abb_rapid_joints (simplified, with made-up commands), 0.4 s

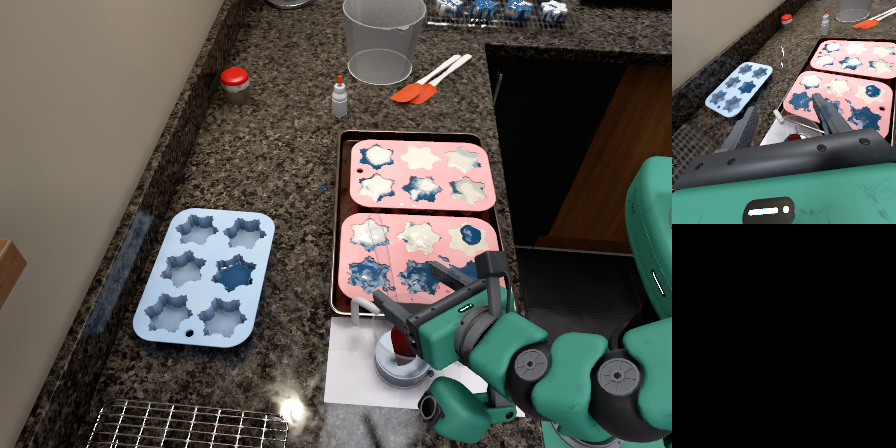R joints -25 13 -26 19 -22 26 -61, 552 227 1097, 53 -73 -43, -81 -59 0, 75. Torso joints 374. Camera 610 618 1656, 6 -65 -76, -100 -10 0
MoveAbsJ [-24.9,13.1,-26.1,19.4,-22.4,25.9,-61.3], v10, fine, tool0;
g_MoveTo 75.4;
Set_torso [373.5];

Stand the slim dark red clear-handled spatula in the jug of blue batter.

MoveAbsJ [-28.5,12.5,-25.4,17.3,-21.2,29.4,-65.2], v200, fine, tool0;
g_MoveTo 90.4;
